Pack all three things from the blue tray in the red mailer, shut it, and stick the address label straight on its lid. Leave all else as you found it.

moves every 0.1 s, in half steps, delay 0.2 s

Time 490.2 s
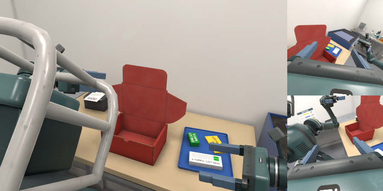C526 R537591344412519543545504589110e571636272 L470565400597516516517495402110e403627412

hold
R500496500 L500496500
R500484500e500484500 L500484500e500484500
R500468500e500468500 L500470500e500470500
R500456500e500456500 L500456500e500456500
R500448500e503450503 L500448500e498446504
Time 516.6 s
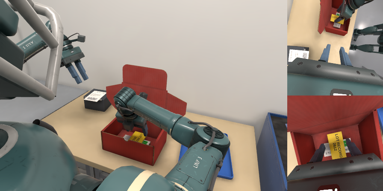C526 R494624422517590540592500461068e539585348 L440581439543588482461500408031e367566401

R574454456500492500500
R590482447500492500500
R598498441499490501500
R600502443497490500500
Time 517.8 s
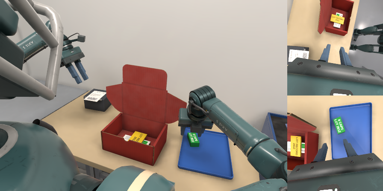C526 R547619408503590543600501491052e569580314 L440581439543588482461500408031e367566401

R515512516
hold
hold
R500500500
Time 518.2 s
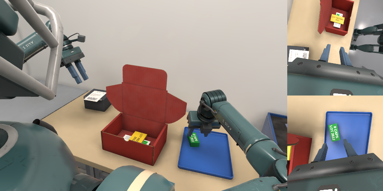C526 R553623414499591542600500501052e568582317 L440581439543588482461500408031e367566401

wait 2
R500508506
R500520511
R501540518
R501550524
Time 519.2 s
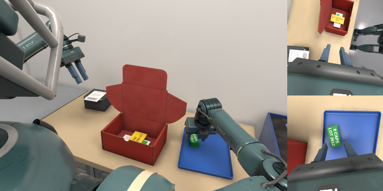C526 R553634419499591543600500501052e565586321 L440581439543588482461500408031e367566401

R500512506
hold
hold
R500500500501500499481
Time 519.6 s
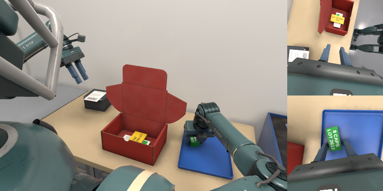C526 R553638421500590543600500501052e563588323 L440581439543588482461500408031e367566401

hold
hold
hold
hold
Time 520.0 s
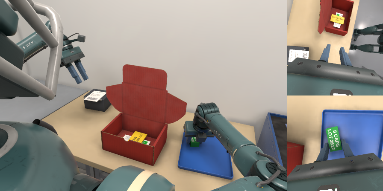C526 R553638421500590543600499501036e563588323 L440581439543588482461500408031e367566401

hold
R500484494
R499464484
R496438469
R483422453499502501500
R464424438499508501500
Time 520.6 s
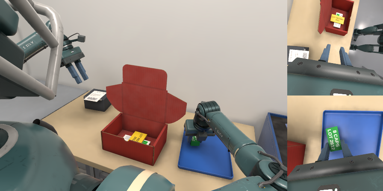C526 R553634419500590543600500501035e565587321 L440581439543588482461500408031e367566401

R442434431500512500500
R428444431500514500500
R422448436499514501500
R411456454499516501500
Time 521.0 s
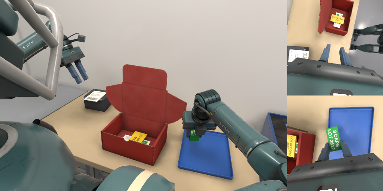C526 R546620407502590543600500496035e569582314 L440581439543588482461500408031e367566401

R400464478499518501500e481480547
R392478507500520500500
R393490529500520500500
R394498544499520501500
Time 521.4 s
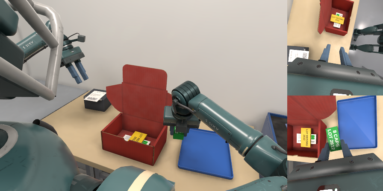C526 R528610398507590543599500484035e569578316 L440581439543588482461500408031e367566401

R399502550499518501500
R400502551500518500500
R408502548500516500500
R428502537501512499500
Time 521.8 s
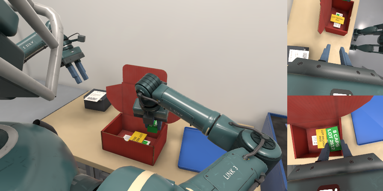C526 R507609406512590541595500470035e556577336 L440581439543588482461500408031e367566401

R454500524501508499500
R478500512
R493500504501502501500
hold
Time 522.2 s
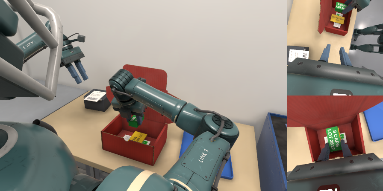C526 R491609414517590539592499461035e541575348 L440581439543588482461500408031e367566401

hold
hold
R501512501
R503530503
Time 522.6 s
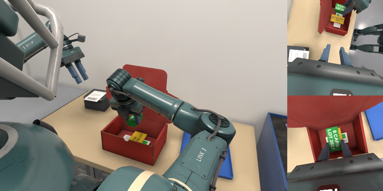C526 R490609414517590540592500460035e540575349 L440581439543588482461500408031e367566401

R504556504
R503576503
R501578501
R500566500
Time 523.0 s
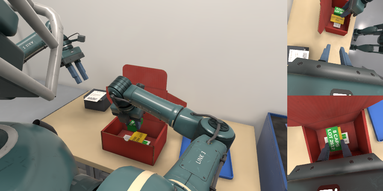C526 R491617415517590540592500460035e541579348 L440581439543588482461500408031e367566401

R500548500
R500532500
R501516499
R500506500500500500513
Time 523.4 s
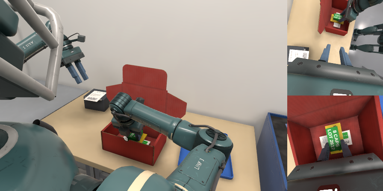C526 R491630415517590540592500460035e541586347 L440581439543588482461500408031e367566401

hold
hold
hold
hold
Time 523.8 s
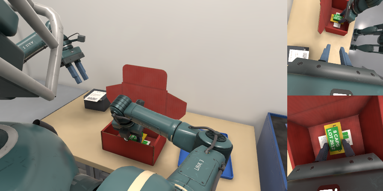C526 R491632415517590540592500460048e541587347 L440581439543588482461500408031e367566401

hold
R500486500
R500468500
R500440500
R500420500
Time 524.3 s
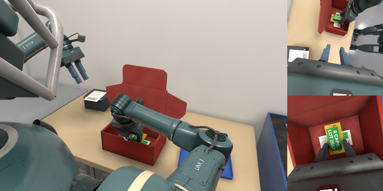C526 R491630415517590540592500460048e541586347 L440581439543588482461500408031e367566401

R500410500
R500418500500498500482
R503448500501488499500
R504480502500476497500
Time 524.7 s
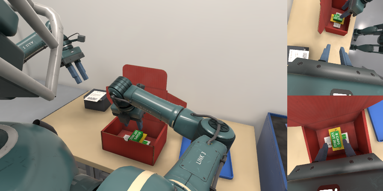C526 R491613415517590540592500461048e541579348 L440581439543588482461500408031e367566401

R507496502500466497500
R507494502503462497500
R507494502503460497500
R506496500503460497500
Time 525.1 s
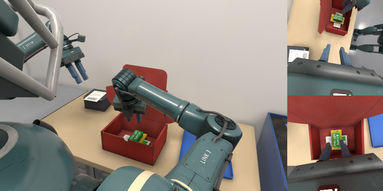C526 R492609415511590543598499478030e543575347 L440581439543588482461500408031e367566401

R506496500503460497500
R506496500503460497500 L501500501
R506494500503460497500 L507502507
R507494499503460497500 L518506516
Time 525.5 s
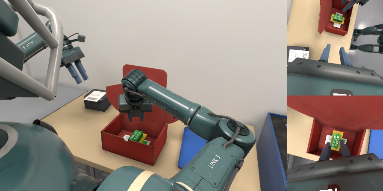C526 R493607415500588547600497507030e549576343 L440581439543588482461500408031e367566401

R511492498503460497500 L533512532
R517486495503460497500 L546516547
R533472488500460497500 L553518554
R550458483499460499500 L553518552
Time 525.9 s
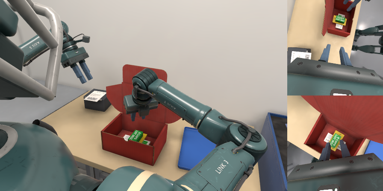C526 R495606415488588547593494535030e553576339 L445583444543588482461500408031e372565403

R569442480497464500500 L541514538
R582434476497466500500 L526510525
R588432481494468500500 L509504513
R591438489492466497500
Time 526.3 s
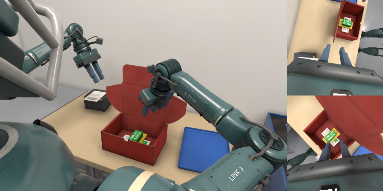C526 R507596411477588541580494559030e559574332 L455586453543588481461500408031e388563405

R588452506490464495500
R581466520489462494500
R571480532490462493500
R561490539490464493500
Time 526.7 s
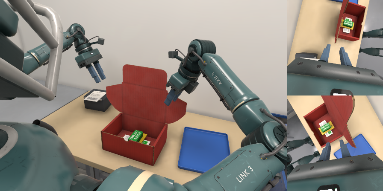C526 R525584410469591529563497578030e562568329 L455586454543588482461500408031e390563405

R544496533492474491500 L500500500
R529498522495482494500
R515500510
R505502506500498497500
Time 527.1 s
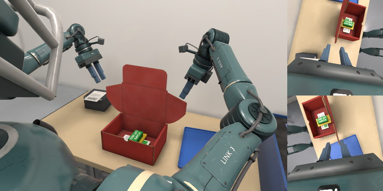C526 R536582417468593516544500590030e553561338 L455586454543588482461500408031e390563405

R501502501
hold
R500500500
hold
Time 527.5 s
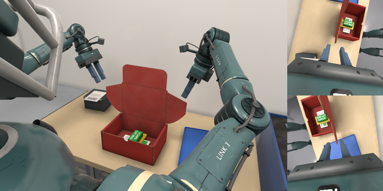C526 R538582418469594514542500591030e550559341 L455586454543588482461500408031e390563405

hold
R496512504499498501500 L509514495499502501500
R491526508 L517528492499504501500
R485544511 L526546490497504500500
R484552509 L529554487
R484548506 L525550485
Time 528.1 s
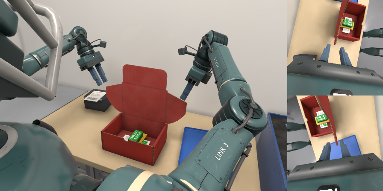C526 R536586419468594514541501591030e550561341 L458590453543588480459499409031e391564406

R488536505 L519536491
R494520503 L510520496
hold
hold
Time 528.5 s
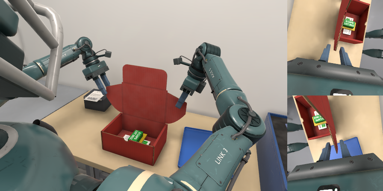C526 R533595420468594514541501591030e550566341 L463599450543588479459499409031e391569406

R499498499499498499470 L497498500500500500469
hold
R499500501500500500500 L500500500
hold
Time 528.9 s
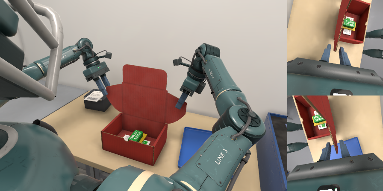C526 R533595420469594513540501591024e550566341 L462599450543588479459499409023e391570406

hold
L500500500
hold
hold
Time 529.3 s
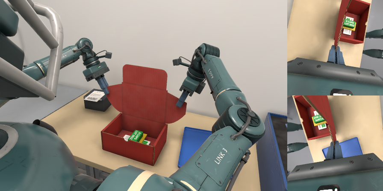C526 R533595420469594513541501591002e550566341 L463599450543588479459499409002e391570406

R500500497499506501500 L497500497500496500500
R497500494499512501500 L497500494499488501500
R496500490500522500500 L495500488500476503500
R493500487500530500500 L494498481501468501500
R491500487500536500500 L494500479501464501500
R491500487499538501500 L495500477499464501500
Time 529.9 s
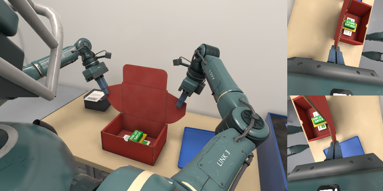C526 R533595419470594516548501588002e553567339 L462599449544588483467498406002e387571406

R489500488499538501500 L498500477499462501500
R489500488500538500500 L498500477499462501500
R488500490500538500500 L501500477499462501500
R486500491500538500500 L502498479499462501500
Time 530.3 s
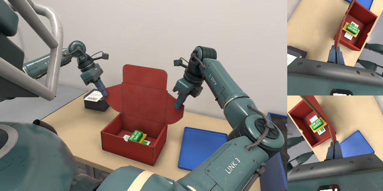C526 R531595417475594523569501572002e557569334 L461599444547588496492499400002e376573404

R486500491500538500500 L504498477497462503500
R485500492500538500500 L506500478497462503500
R486500494499536499500 L506500478499462501500
R485500495499536499500 L508502479497462500500
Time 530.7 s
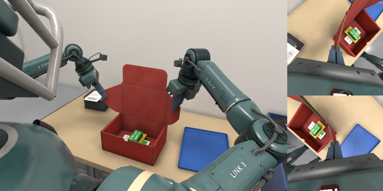C526 R528595414482594529586501551002e560569331 L461599440546588509520500402002e371572403

R485500495500538500500 L511500479497462503500
R485500495500538500500 L512500481497462503500
R485500498500536500500 L514500479496462501500
R483500499500536500500 L512502481496462501500
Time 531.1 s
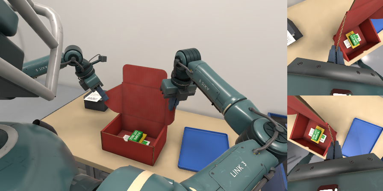C526 R525595413491594532597501526002e560568331 L463599435542588521546500411002e370571402

R483500499500538500500 L515500481496462501500
R484500501501538499500 L516500482496462501500e528482507
R483500502501536499500e485488516 L518502484496462501500
R484500504501536499500e484488518 L519502485496462501500
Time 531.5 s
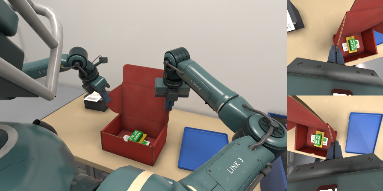C526 R522595413500595533600501499002e558567333 L466599431534588532568500427002e374569403

R484500504501536499500e484486515 L520502487497462500500
R484502504504536499500e484490515 L519504488497462500500
R483506499510534496500e493498507 L516508485504466496500
R483510494519528494500e503506497 L511516482512472492500
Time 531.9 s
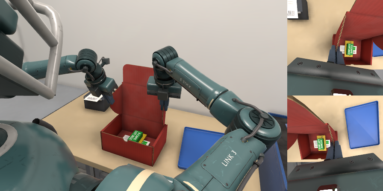C526 R518595413509595531596500473002e555564337 L469599428524588541586501449002e382566405

R485516484529518490500 L501522477522482488500
R487520477533508486500 L494528476527492485500
R490524474533502486500 L491532478530498486500
R491526476535498484500 L489534483532500487500
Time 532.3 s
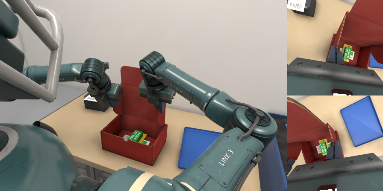C526 R515596411520589540589501454002e555565337 L471601425520581555594500467002e386567405

R494526476532494484500 L489534485530504488500
R495526480529492484500 L488532487529506490500
R496520484522492488500 L489526491523508495500
R499514490513494493500 L493518495513506499500
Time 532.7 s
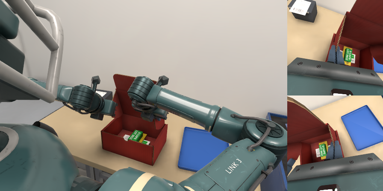C526 R513601406529574561590502456002e560569332 L470607421529563572594497465002e382572405

L496510498
R500504497500498500500 L497506500499500501500
hold
hold
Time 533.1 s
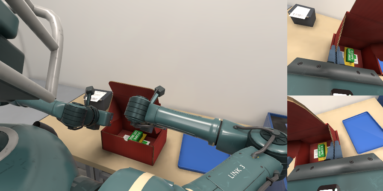C526 R513604404531564570591501460002e562572329 L468610420534552578592499461002e379576405

R500502500
hold
hold
R500502500499502501512
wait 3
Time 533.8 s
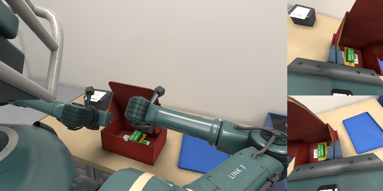C526 R513604404531564571592500460003e562572329 L468610419534552579592499461002e379576405

R497492494
R494484484
R491474473500494500540
R496470463496484498540
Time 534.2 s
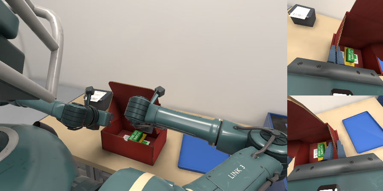C526 R513604403531565570591501459014e562572329 L468610419534552579592499461002e379576405

R506474465492474497540
R514484476490468495540
R520492487489464494535
R523494490489464494500
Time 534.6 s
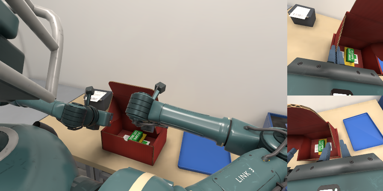C526 R512598397524566571595499469035e565569324 L468610419534552578592499461002e379576405

R526490492489464494500
R525482501487464495500
R529468514487464495500
R533458527489464494500
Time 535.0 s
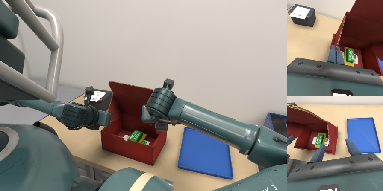C526 R516597394509571570600493495070e571568311 L468610419534552578592499461002e379576405

R537446537489464494500
R538440544489464494500
R539434548489464494500e486470529
R539436551489462494500
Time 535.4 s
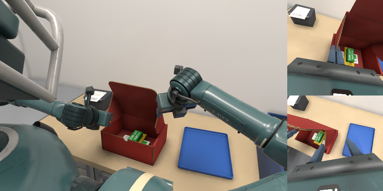C526 R523588399494577564597490521070e572565307 L468610419534552578592499461002e379576405

R535438549490462493500
R525444548490464493500
R504456543489464494500
R479468539489464494500
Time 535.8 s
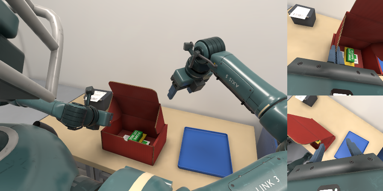C526 R531575409482582554588489547070e568559316 L468610419534552578592499461002e379576405

R451486535490464493500
R425500531490466493500
R407512526489466494500
R399518526489464494500
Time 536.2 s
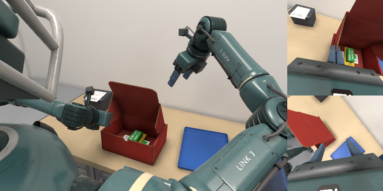C526 R527568417472587541572490569070e559554329 L468610419534552579592499461002e379576405

R397520524489464494500
R399518523490466495500
R415520508492474497500
R441524484494484497500
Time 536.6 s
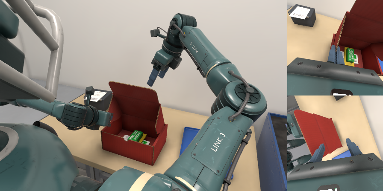C526 R507571422468591526551494586070e545552343 L468610419534552579592499461002e379576405

R466534466
R480540461
R486552467
R490562477
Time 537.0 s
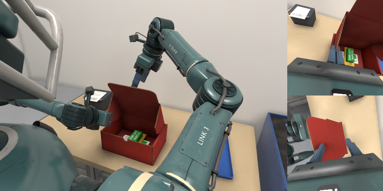C526 R494576420467593518539497592069e540553347 L468610419534552578592499461002e379576405

R497566491
R503568506500498500500
R507562513
R505552512
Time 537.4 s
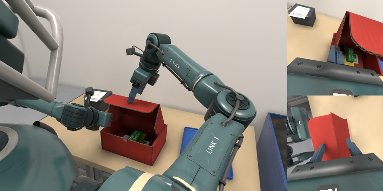C526 R491586415467593518539497592070e546559344 L468611419534552578592499461002e379576404

R505534509 L500500503499500501500
R504520504
hold
hold
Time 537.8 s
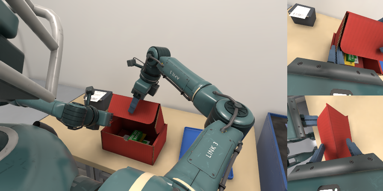C526 R492596417466593517538497592070e546564345 L468611420534553578592499461002e379576405

R503502503
R503502503501502499478
hold
hold
